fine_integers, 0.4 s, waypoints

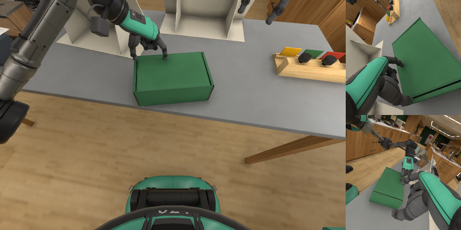R 556 -203 230, -23 28 -93, 4 96 28, 42, tips 17 6 125, 23 90 127, 6 35 72, -10 34 66, -20 35 59. L 563 82 99, 13 9 -99, -23 97 6, 49, tips 10 -5 125, 23 -101 123, 5 -36 72, -9 -33 66, -20 -35 59. Base. Head 0 47. Camera 190 0 394, 46 0 -89, 0 -100 0
55636,-20301,23019,-96,-28791,-4173,4174,1651,600,12473,2252,9018,12650,567,3530,7233,-953,3398,6605,-1990,3509,5862,56300,8231,9906,-3377,29840,1093,4886,1019,-495,12457,2289,-10138,12339,512,-3623,7234,-938,-3349,6567,-1995,-3488,5862,0,0,0,10,8189

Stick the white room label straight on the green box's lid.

55508,-20342,22990,-96,-28775,-4166,4203,1735,548,12485,2222,9043,12685,562,3554,7269,-967,3399,6568,-1963,3569,5970,56273,8262,9751,-3494,29806,1217,3945,1025,-490,12455,1850,-8197,12630,514,-3615,7232,-959,-3336,6557,-1917,-3510,5885,7,-12,-4,29,8180
